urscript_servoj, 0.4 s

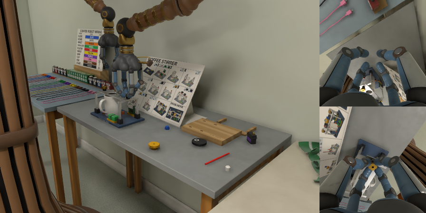R joints 37 77 -127 129 55 -72 -57, 400 -87 144, 0 0 -100, -93 36 0, 18, tips 0 -19 178, 19 -1 178, 1 19 178, -18 1 179. L joints 52 100 -128 114 82 -52 -102, 576 310 207, 0 0 -100, 96 28 0, 36, tips 0 28 179, 28 0 179, 0 -27 179, -28 0 178. Torso joints 523. Base. Camera -282 -1000 452, 66 68 -31, 72 -69 1
servoj([0.6421, 1.3487, -2.2079, 2.2587, 0.9665, -1.2532, -0.9876]) # right
rq_move(232) # right
set_thumb([0.000, -0.019, 0.178]) # right
set_index([0.019, -0.001, 0.178]) # right
set_middle([0.001, 0.019, 0.178]) # right
set_ring([-0.018, 0.001, 0.179]) # right
servoj([0.9069, 1.7417, -2.2295, 1.9967, 1.4389, -0.9001, -1.7806]) # left
rq_move(208) # left
set_thumb([0.000, 0.028, 0.179]) # left
set_index([0.028, 0.000, 0.179]) # left
set_middle([0.000, -0.027, 0.179]) # left
set_ring([-0.028, 0.000, 0.178]) # left
set_torso([0.523])
set_base([0.000, 0.000, 0.0000])

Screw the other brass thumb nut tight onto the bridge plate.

servoj([0.7719, 1.1611, -2.1257, 2.2614, 0.8959, -1.4522, -0.3009]) # right
rq_move(251) # right
set_thumb([0.000, -0.005, 0.170]) # right
set_index([-0.002, 0.001, 0.165]) # right
set_middle([-0.001, -0.003, 0.166]) # right
set_ring([0.004, -0.002, 0.166]) # right
set_base([0.000, 0.000, 0.0002])
